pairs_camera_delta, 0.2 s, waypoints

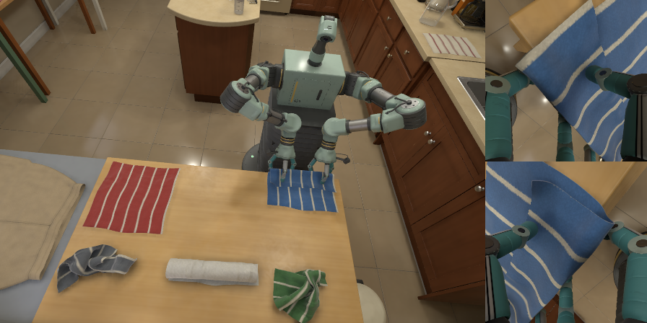R 177 59 1186, -10 92 39, 2 -39 92, 72, tips 0 -46 147, 37 22 146, -37 21 146. L 357 77 1190, -10 92 39, -2 39 -92, 48, tips 0 34 144, 26 -18 144, -25 -18 144. Base. Camera 1848, 7 -57 -82

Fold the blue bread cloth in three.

R: position x=+0 y=-4 z=-2 grip=-19 thumb thumb_x=+0 thumb_y=+7 thumb_z=-1 index index_x=-7 index_y=-4 index_z=-1 middle middle_x=+8 middle_y=-4 middle_z=-1 | L: position x=+0 y=-1 z=-4 rotation rx=-0.3 ry=-0.1 rz=+0.0 grip=+9 thumb thumb_x=+0 thumb_y=+6 thumb_z=+3 index index_x=+9 index_y=-2 index_z=+3 middle middle_x=-9 middle_y=-2 middle_z=+3 | base forward=+1 left=+0 turn_left=+0.0
